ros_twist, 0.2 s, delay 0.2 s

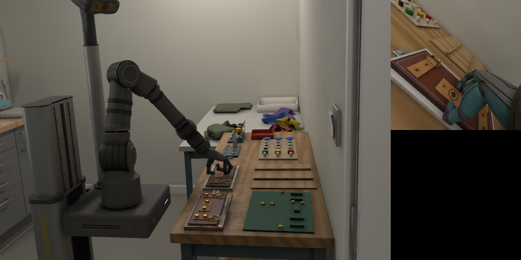R 348 259 16, 1 11 -99, 100 0 1, 21, tips 14 16 91, 14 61 92, 5 37 55. Base. Camera 585 -1309 546, -19 96 -22, 98 19 -6

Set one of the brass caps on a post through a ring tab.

twist: {linear: {x: 0.016, y: -0.013, z: 0.053}, angular: {x: 0.00, y: 0.00, z: 0.00}}
gripper: {position: 0.023}
thumb: {thumb_x: 0.000, thumb_y: 0.000, thumb_z: 0.000}
index: {index_x: 0.000, index_y: 0.000, index_z: 0.000}
middle: {middle_x: 0.000, middle_y: 0.000, middle_z: 0.000}
cmd_vel: {linear: {x: 0.000, y: 0.000}, angular: {z: 0.00}}
